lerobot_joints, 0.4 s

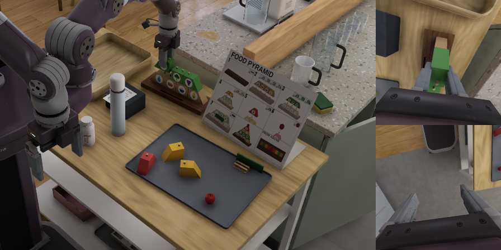R joints -22 -5 21 110 0 54 22, 341 -71 432, 0 0 -100, 0 100 0, 94. L joints 103 70 16 50 0 45 -95, -58 698 124, 1 -1 -100, -14 99 -1, 33. Torso joints 771. Base. Camera 1055 -531 1284, -47 59 -66, 74 67 7
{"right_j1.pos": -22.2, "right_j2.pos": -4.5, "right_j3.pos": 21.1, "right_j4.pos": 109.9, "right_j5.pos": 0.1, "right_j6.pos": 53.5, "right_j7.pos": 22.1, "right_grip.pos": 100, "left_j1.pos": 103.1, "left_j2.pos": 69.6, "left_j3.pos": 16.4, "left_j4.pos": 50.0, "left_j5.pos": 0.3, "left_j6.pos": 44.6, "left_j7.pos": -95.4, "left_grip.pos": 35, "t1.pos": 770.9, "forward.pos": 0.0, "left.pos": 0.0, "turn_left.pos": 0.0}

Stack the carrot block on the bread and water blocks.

{"right_j1.pos": -22.2, "right_j2.pos": -4.5, "right_j3.pos": 21.1, "right_j4.pos": 109.9, "right_j5.pos": 0.0, "right_j6.pos": 53.5, "right_j7.pos": 22.2, "right_grip.pos": 100, "left_j1.pos": 103.0, "left_j2.pos": 70.3, "left_j3.pos": 16.5, "left_j4.pos": 49.6, "left_j5.pos": 0.2, "left_j6.pos": 43.9, "left_j7.pos": -95.3, "left_grip.pos": 28, "t1.pos": 771.0, "forward.pos": 0.0, "left.pos": 0.0, "turn_left.pos": 0.0}
